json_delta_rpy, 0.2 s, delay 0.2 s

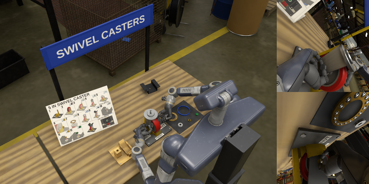R 450 -41 79, 0 100 -1, -67 -1 -75, 7, tips 13 31 124, 16 60 125, 7 45 63, -10 42 56, -22 41 52. L 450 32 76, 0 -100 0, -96 0 27, 7, tips 18 -31 107, 19 -61 108, 6 -45 63, -10 -43 56, -22 -42 51. Base. Camera -301 733 1472, 54 -44 -72, -63 -77 -1

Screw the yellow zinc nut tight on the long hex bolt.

{"right": {"position": {"x": -0.2, "y": -2.5, "z": -0.8}, "rotation": {"roll": -0.3, "pitch": -24.9, "yaw": 0.3}, "grip": 0.14, "thumb": {"thumb_x": 0.6, "thumb_y": -3.7, "thumb_z": 0.2}, "index": {"index_x": -0.2, "index_y": 3.1, "index_z": -0.7}}, "left": {"position": {"x": -0.4, "y": 0.1, "z": 0.3}, "grip": 0.00}}
